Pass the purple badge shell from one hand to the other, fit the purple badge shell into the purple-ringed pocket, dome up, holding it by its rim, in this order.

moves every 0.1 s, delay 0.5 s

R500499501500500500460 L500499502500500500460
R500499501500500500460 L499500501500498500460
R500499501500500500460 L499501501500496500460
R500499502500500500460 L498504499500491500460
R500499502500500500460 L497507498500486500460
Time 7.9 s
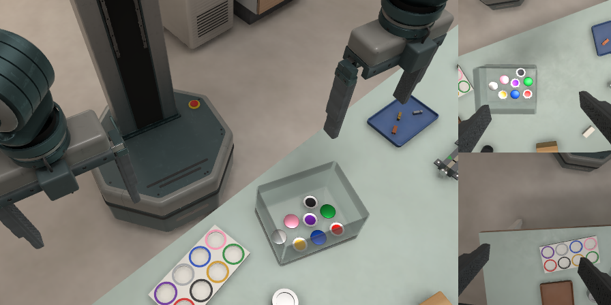C555 R451631317500600500587500549128e371574346 L553625357500600500587500549128e569569441

R500498502500500500480 L496510498500481500500
L495512498500478500500
L495512497500476500500
R500499501 L495512497499476500500
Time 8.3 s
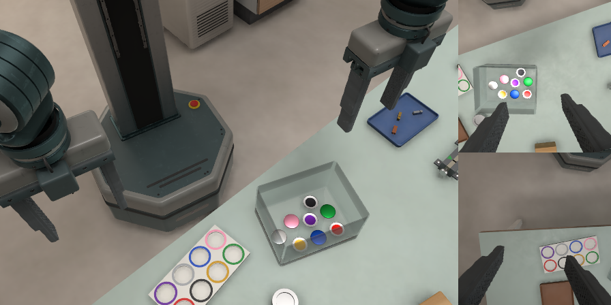C555 R451631317500600500587500549073e371574346 L553625357500600500586500552062e569569441

L495512497499476500500
L495512497499476500500
L495513497500476500500
L495513497500476500500
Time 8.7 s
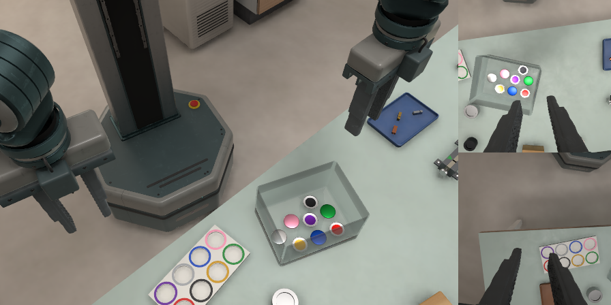C555 R451631317500600500587500549039e371574346 L552629356500600501573500569036e569571440

L495513497500476500500
L495512497500476500500
L495512497500476500500
L495512497499476500500
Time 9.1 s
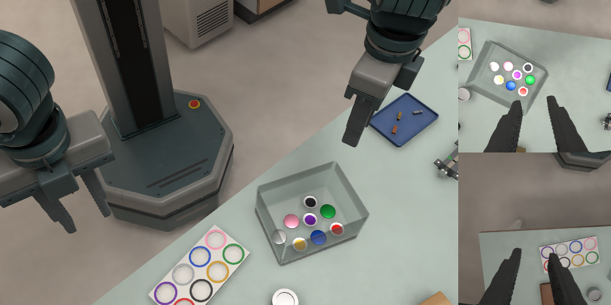C555 R451631317500600500587500549039e371574346 L550633355500600500551500586036e568573438

L495512497499476500500
L495513497499476500500
L495513497500476500500
L495512497500475500500
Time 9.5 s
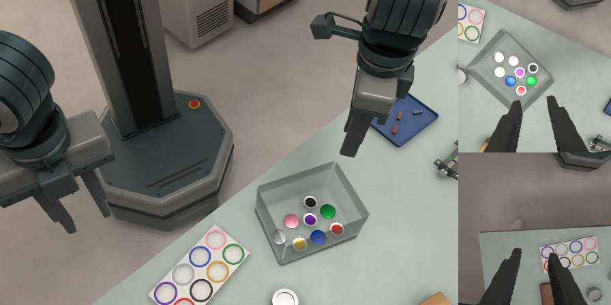C555 R451631317500600500587500549039e371574346 L549637353500600500525500597036e567575437

L495512496500476500500
L495512496500476500500
L495513497500476500500
L495512497499476500500
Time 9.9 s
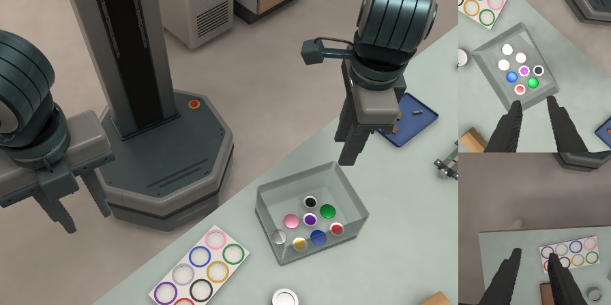C555 R451631317500600500587500549039e371574346 L547642352500600500497500600036e566577436

L495512497499476500500
L495512497499476500500
L495512497500476500500
L495513497500476500500
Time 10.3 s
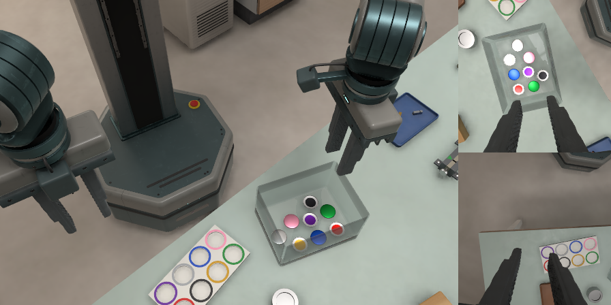C555 R451631317500600500587500549039e371574346 L546646350500600500470500595036e564579434

L495514497500476500500
L496516497500477500500
L497523498499481500500
L497532499499486500500
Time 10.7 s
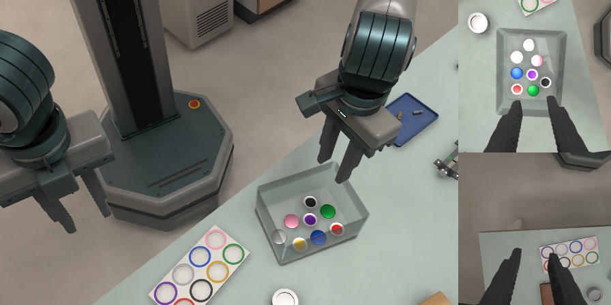C555 R451631317500600500587500549039e371574346 L544651349500600500444500583036e563582432

L498544500499491500500
L499553500
L500557501
L500557502
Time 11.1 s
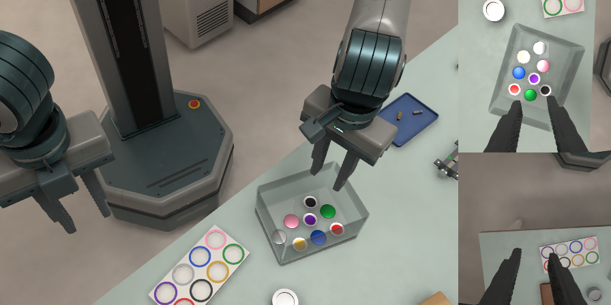C555 R451631317500600500587500549039e371574346 L542656347500600500424500565036e561585431

L500549502
L500537502
L500523501
L500511501
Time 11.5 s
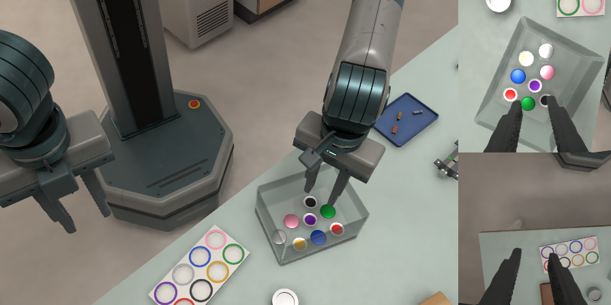C555 R451631317500600500587500549039e371574346 L542671346500600500418500557036e560592430

L500503501500500500500
hold
hold
hold
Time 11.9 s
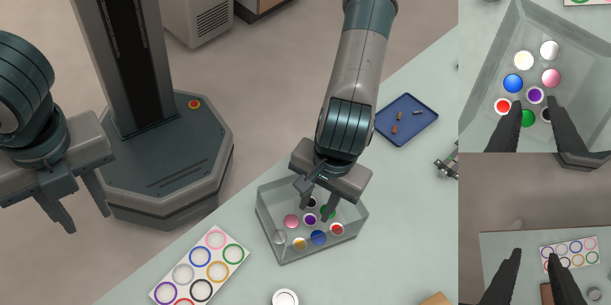C555 R451631317500600500587500549039e371574346 L542687347500600500418500557036e558602429

hold
hold
R500498503 L500498502
L500498503
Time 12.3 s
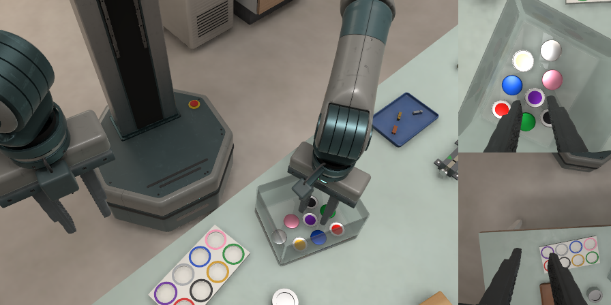C555 R451631317500600501587500549039e371574346 L542688346500600500418500557036e558603429

R500497503 L500498503
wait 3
L500502501
L500505501
L499509501
L499511501
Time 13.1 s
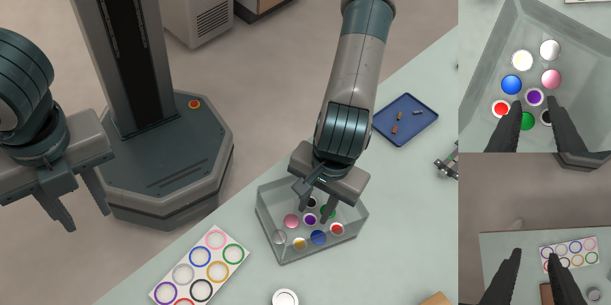C555 R450631317500600500587500549039e371573346 L542688347500600500418500557036e558603429

L499510501
L500508501
hold
hold
L500500502
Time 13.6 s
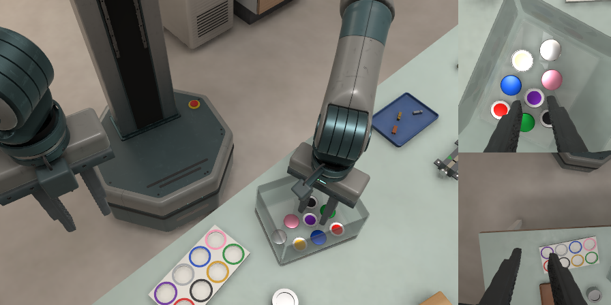C555 R450631317500600500587500549039e371573346 L542690347500600500418500557036e558604429

hold
hold
hold
L500499501500500500497
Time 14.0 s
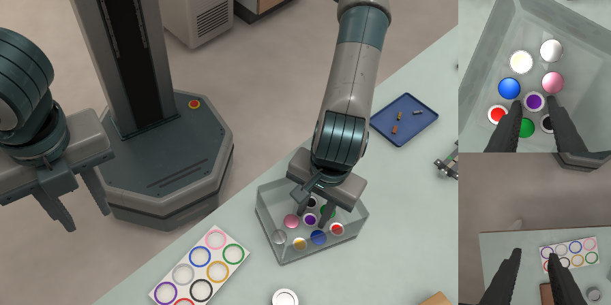C555 R450631317500600500587500549039e371573346 L542693347500600500418500557036e557606429

hold
L500499501500500500497
hold
L500499502500500500497
hold
L500498502
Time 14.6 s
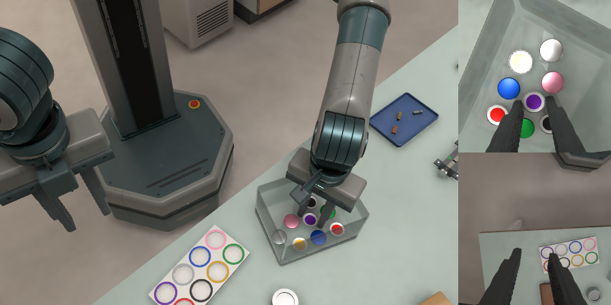C555 R450631317500600500587500549039e371573346 L542693347500600500418500557033e557606429

R502500501501501499500 L500492502
R504500501503502497500 L500483501e499489496
R508502501507504494500 L500467501
R511502501511505491500 L500454501
R514503501514506488500 L500443502
R516503501515507486500 L500438501
R517503500516508486500 L498439500499500502500
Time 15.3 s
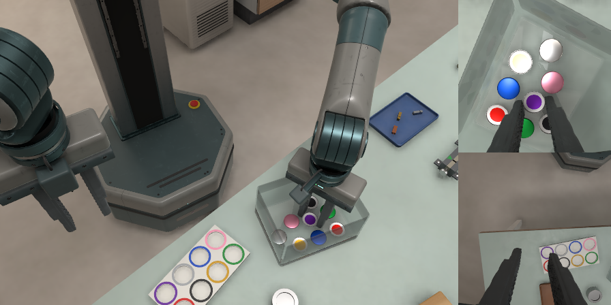C555 R451631317500600501587499549039e371573346 L542693347500600500418500557031e557606429

R517503500516508486500 L494445498499500505500
R517503500516508486500 L488458495497499510500
R518503500516508486500 L483470491495498515500
R518502499516508486500 L479481489493497519500
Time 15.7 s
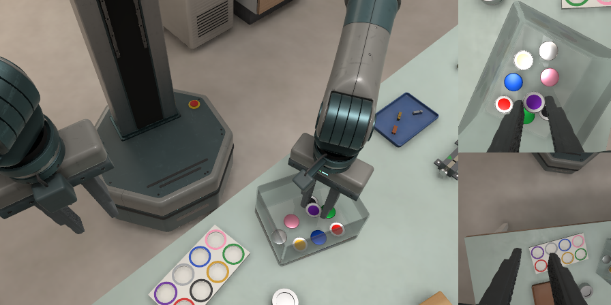C555 R454632317509599511589487544039e371577345 L542680347500600500418500557031e559598429

R518502499516508486500 L477486487492497521500
R518501499516508486500 L475489485491497522500
R517501499516508486500 L474489485491497523500
R516501499516509486500 L474488485491497523500
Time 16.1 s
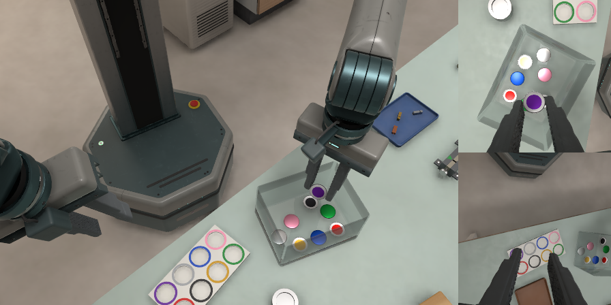C555 R459633317526592528588466531039e371583345 L540662346496600498417497556031e561588431

R516500498516509486500 L475488485491497523500
R517500498516508486500 L475487485491497523500
R517500497516508486500 L475487485491497523500
R517500497516508486500 L475487485491497523500
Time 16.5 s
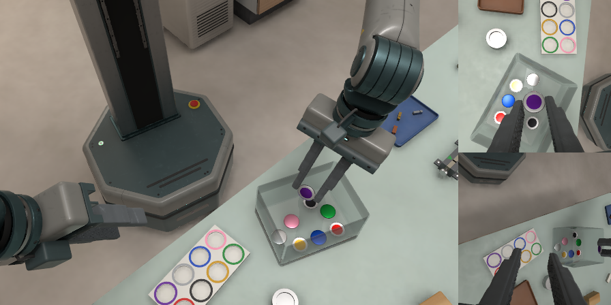C555 R465634316543580541584447515039e372590345 L533656341474596490418484555031e564591433

R516500497516508486500 L476487485491497523500
R516499497516508486500 L476486485491497523500
R515499497516508485500 L476485486491497523500
R516499497516508485500 L477485486491497522500
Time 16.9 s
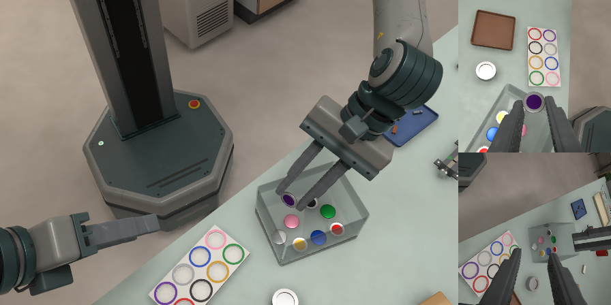C555 R471635315559564549575434496039e374598345 L524653335451585479422468554031e565599435

R515499496516508486500 L477485486491497522500
R515499496517508486500 L478485486491496523500
R516499496516508486500e515523507 L478485486491496523500
R518499498514508488500e514522506 L479484486491496523500
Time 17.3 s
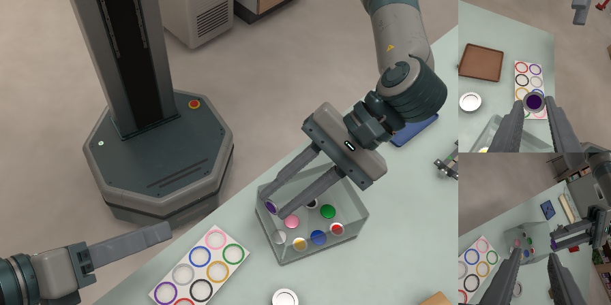C555 R476635313572543554562425477039e376607346 L516649330432567470431454556031e564608436

R520499502512506490500 L479484486491497523500
R523499507508504493500 L480484487491497522500
R525498511505503496500 L482486489492497520500
R522498512 L486488491493497516500
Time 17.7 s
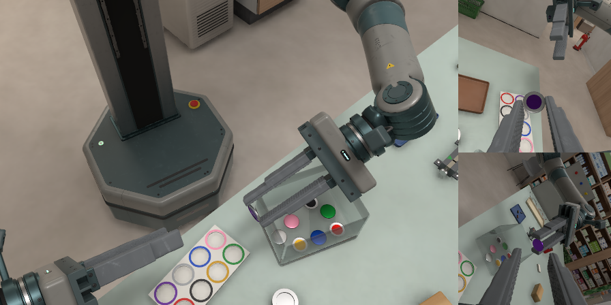C555 R481635311582521553547422458039e380616348 L508644325419544462442443559031e561618436

R517498511 L490491494495498512500
R510498507
R505499504 L497497500499499504500
hold
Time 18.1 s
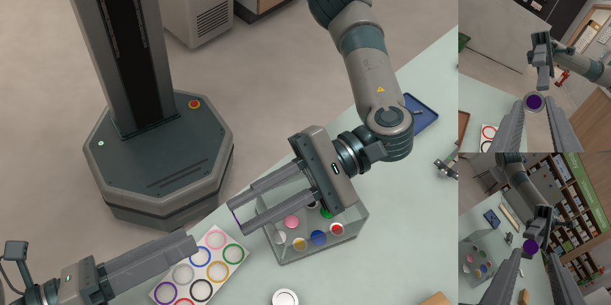C555 R488635311587503548534425443039e383623350 L501639320412518456456436563031e554628435

L500498502
hold
hold
hold
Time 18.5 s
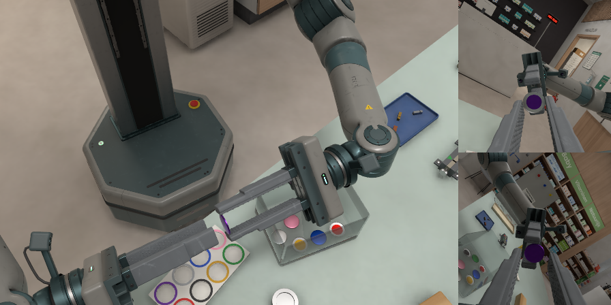C555 R494635314588500547532425441039e384625351 L497636317412501453464434566031e548634434

R502498503
R505498505
R508498507500499499500
R510498508
R509498507
R507498506
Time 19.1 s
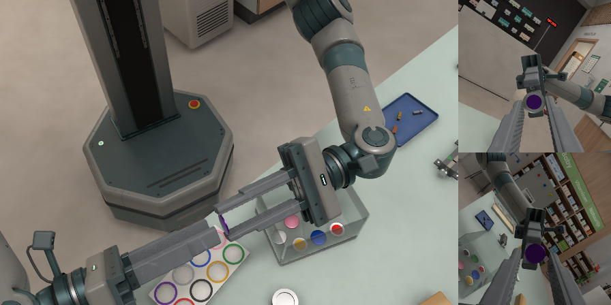C555 R494635314588500547532425441039e384625351 L497636316412500453465433566031e548634434

R505498504
hold
R501499502
hold
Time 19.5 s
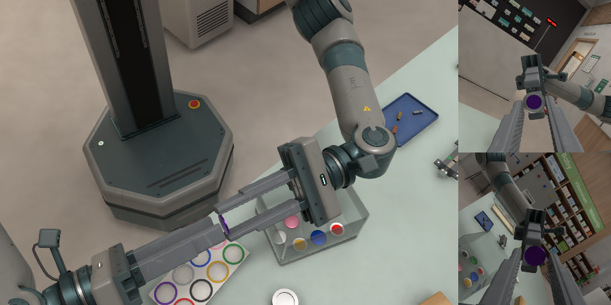C555 R496635315588500548531425441039e386626351 L497636317412500453465433566031e548634434

hold
R500499502500500500497
hold
R500498502500500500497
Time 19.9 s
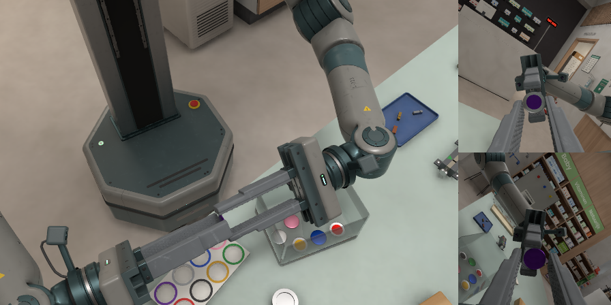C555 R498635316588499548531425441039e387626351 L497636317412500453465433566031e548634434

R500498502500500500497
R500498502500500500497
R500499502500500500497
hold
hold
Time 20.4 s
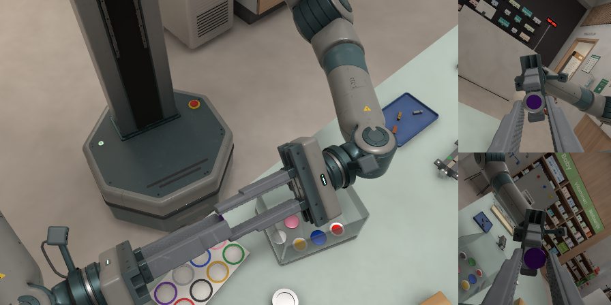C555 R498635316588499548531425441034e387626351 L497636317412500453465433566031e548634434

R500499502499500501497
hold
hold
R500498502500500500500
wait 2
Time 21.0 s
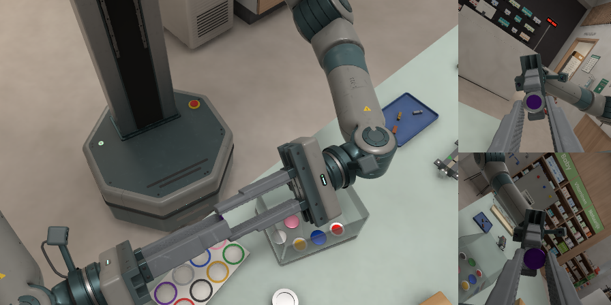C555 R498635316588499548531425441031e387626352 L497636317412500453465433566031e548634434

L500499502500500500515
hold
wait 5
R500499502
R498499501 L502498503
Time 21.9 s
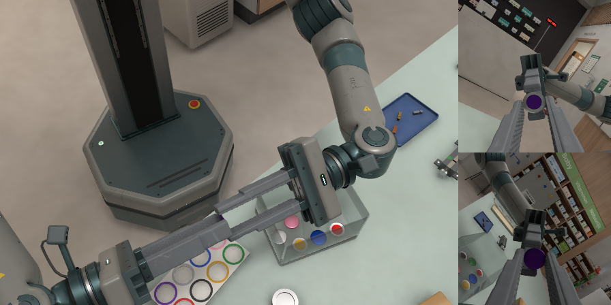C555 R498635316588500548532425441031e386626351 L497636317412500453465433566031e548634434

R494500499 L506498505
R489502497498500502500 L513498509
R485506495496500506500 L522498513
R485511496494500510500 L528498517
R486517497491500515500 L532498519
R488521499490499518500 L530499518
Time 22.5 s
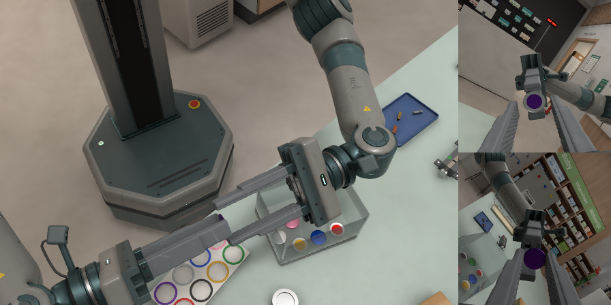C555 R498635316588500548532425442031e386626351 L497636317412500453465433566046e548635434

R489523499488499520500 L524499515
R489524499488499521500 L515499510
R489525499487499522500 L508499506
R488525499487499522500
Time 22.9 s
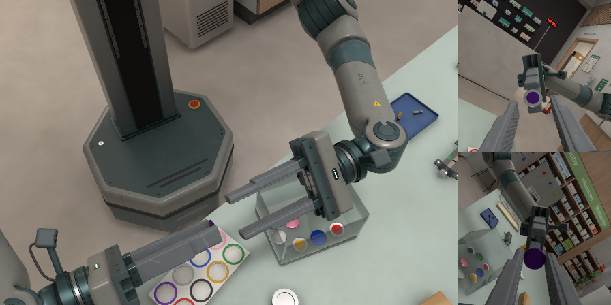C555 R494637314588506548536425444031e384624351 L503636320412500452465433565046e551635437

R488525499487499521500e500475494
R488524499487499521500
R487523499487500521500
R487523499487500522500
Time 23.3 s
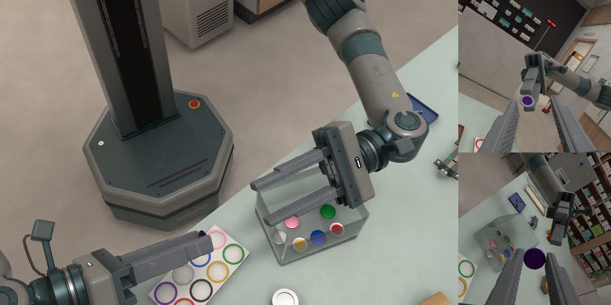C555 R490645314583530546552428453031e380617349 L512636324412500453465433566046e556635441

R486523498487500522500
R487523498487499521500
R486522498488499521500
R486522498488499521500
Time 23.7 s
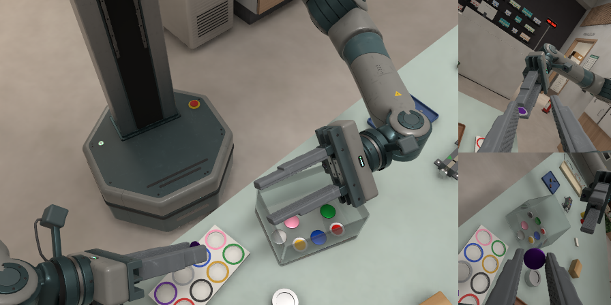C555 R487653313572555541569437464031e378609347 L512636325412500453465433566046e556635441

R486521497488499522500
R486521497487499522500
R486520497487499521500
R486520497487499521500
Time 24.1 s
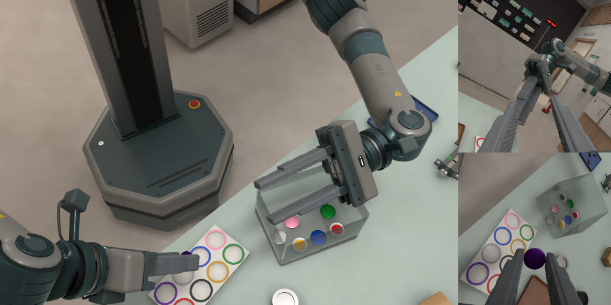C555 R482662312556577531583451472031e379602345 L512636325412500453465433566046e556635441

R485520498488499521500
R486520497488499520500e530490501
R488523498490499517500
R491526498492500513500
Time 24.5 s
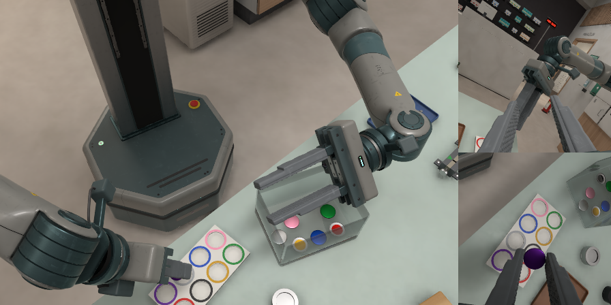C555 R478669311535591521593469479031e383596344 L512636325412500453465433566046e556635441

R494529499495500508500
R497528500
R498522501
R499515502
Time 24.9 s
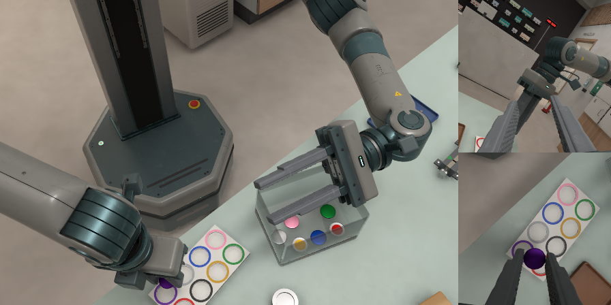C555 R473677309512599507598489483031e391592344 L512636325412500453465433566046e556635441

hold
hold
hold
hold
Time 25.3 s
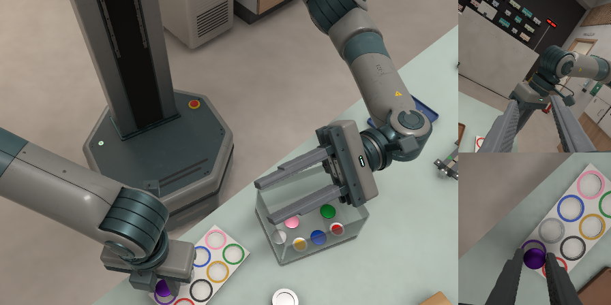C555 R471686309501600500599499484031e397594345 L513636325412500453465433566046e556634441

R499502500
R499504500500500501500
R499505500
R500504501
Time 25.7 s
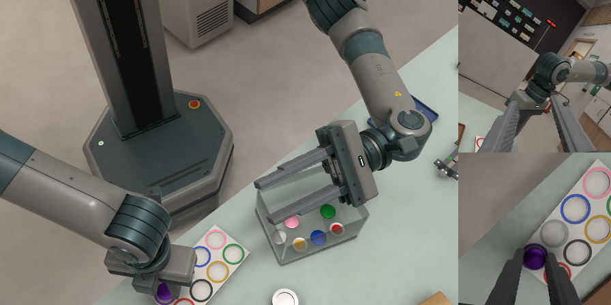C555 R471690309500600500599500484031e397596345 L513636325412500453465433566046e556634441

hold
hold
hold
R499499501
hold
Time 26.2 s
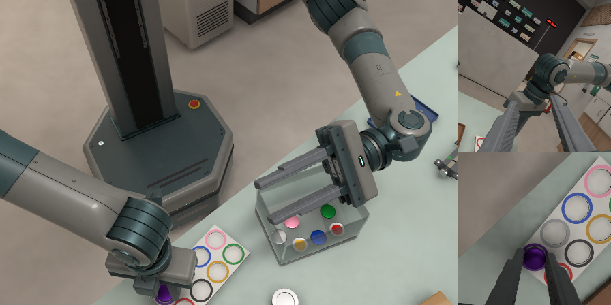C555 R471691308500600500599500484031e398597345 L513636325412500453465433566046e556634441

R499499500
R499499500
hold
R499499501
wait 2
R499499501499500500512
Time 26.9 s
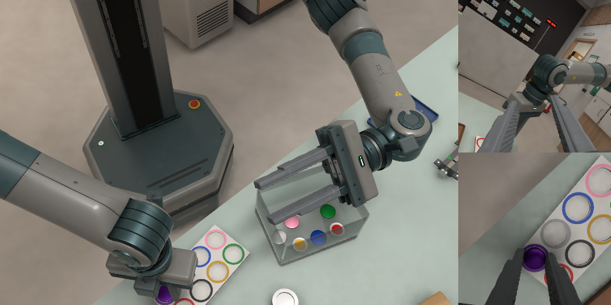C555 R471692308499600500599501484031e398598345 L513636325412500453465433566046e556634441

hold
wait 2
R500493502
R500483502
R500467501
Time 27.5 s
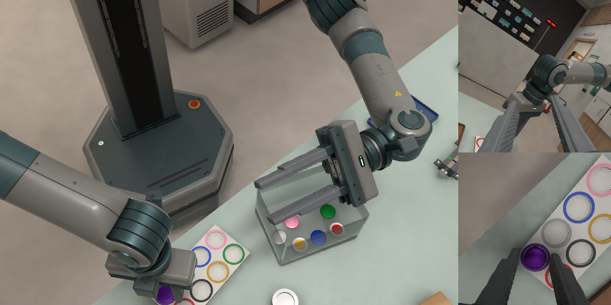C555 R470692308500600500599500484043e398598345 L513636325412500453465433566046e556634441

R500450501 L499498502
R500444501
R499449502
R499464502
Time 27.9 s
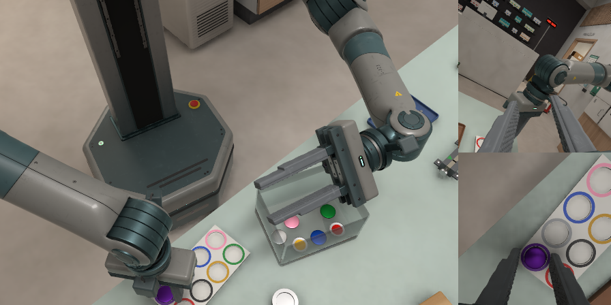C555 R470691308500600499599500484043e398597345 L513636325412500453465433566046e556634441

R500480501
hold
hold
R499498501
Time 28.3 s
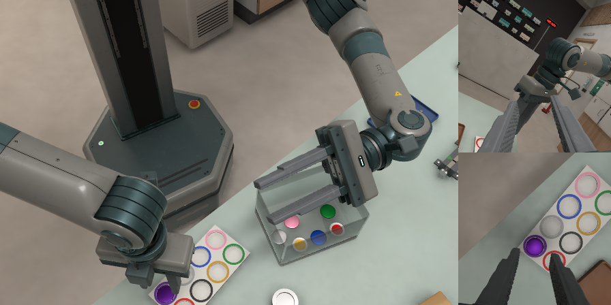C555 R470676308500600499599500484043e395590345 L512636325412500453465433566046e556634441

hold
R499499502500499500500
R500501502500496500500
R500504501500492500500
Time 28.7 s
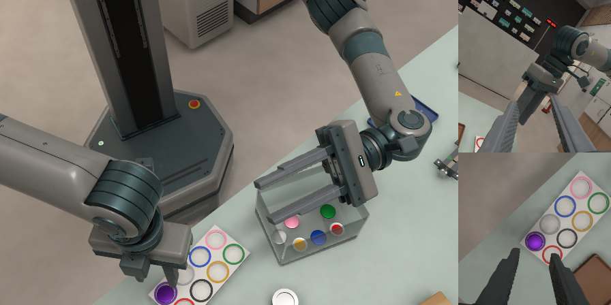C555 R470670308500600499599500484043e394586344 L513636325412500453465433566046e556634441

R500508501500487500500
R500512501500482500500
R500514502500479500500
R500515502500477500500
R500515502500476500500
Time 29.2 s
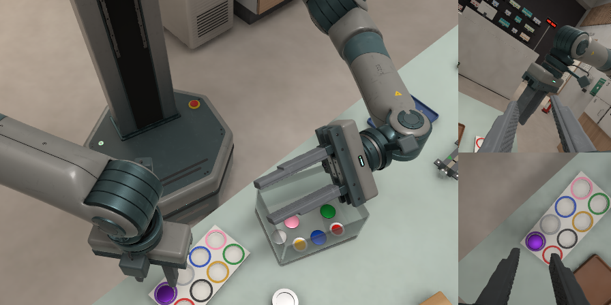C555 R470670308500600500599500485043e394586344 L512636325412500453465433566046e556634441

R500515502500476500500
R500515502500477500500
R500515501500477500500
R500515501500477500500e508510501
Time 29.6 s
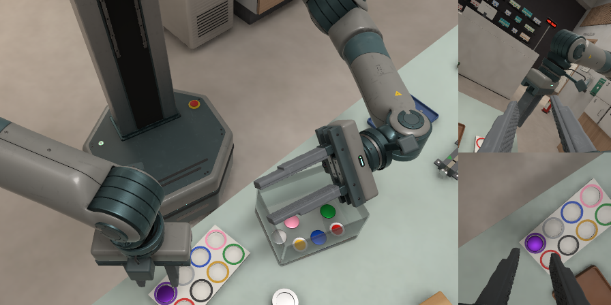C555 R470673308500600500600500503043e395588344 L512636325412500453465433566046e556634441

R500514501500476500500e508509501
R500515501500476500500e506509502
R500514502500477500500
R500514502500479500500
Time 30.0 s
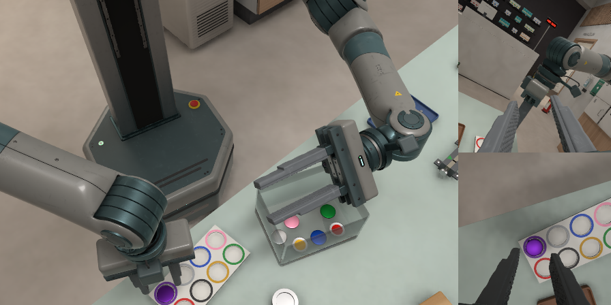C555 R471679309500600500595500530043e395591345 L512636325412500453465433566046e556634441

R500514502500481500500
R500513501500487500500
R500511501500492500500
R500509501
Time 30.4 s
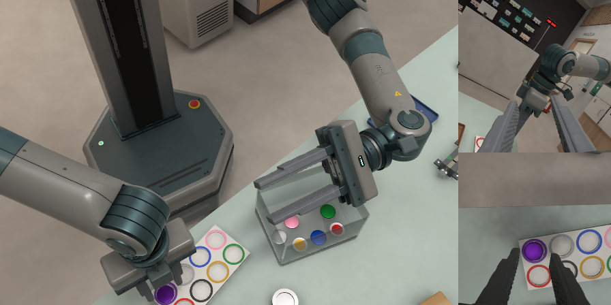C555 R471684309500600500584500555043e396594345 L512636325412500453465433566046e556635441

R500506501
R499503501
hold
hold
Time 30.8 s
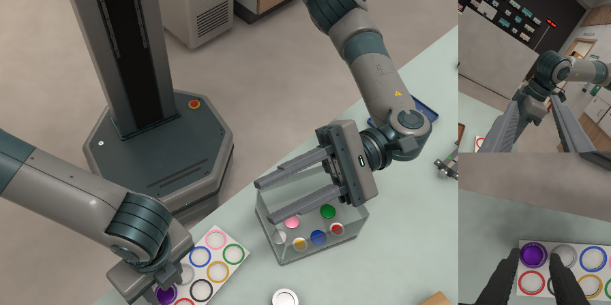C555 R471689309500600500570500572043e397597345 L512636325412500453465433566046e556635441

hold
R500499501500500499497
hold
R500499501500500500497
